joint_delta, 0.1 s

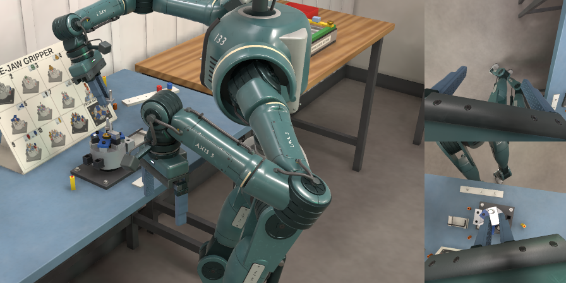R joints 97 23 -96 84 -60 94 -106, 425 -59 239, -40 9 -91, 23 97 0, 15. L joints -44 66 64 135 90 -115 61, 233 420 238, -1 -1 -100, 58 -82 0, 110. Torso joints 483. Base. Camera 160 1438 945, -2 -87 -48, -100 0 3

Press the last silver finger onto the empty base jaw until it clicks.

R502505501511500498506492 L501493506506501495500500 B529505500
